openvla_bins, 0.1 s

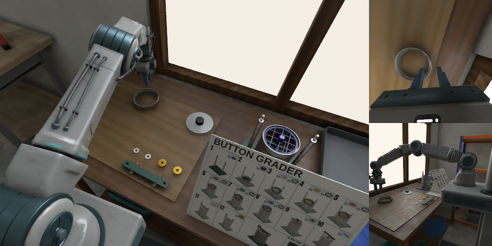R -169 -195 1004, -2 62 78, 14 -77 62, 33. Base. Camera 753, 2 -62 -78

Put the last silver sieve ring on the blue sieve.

128 133 135 128 128 128 76 128 128 128
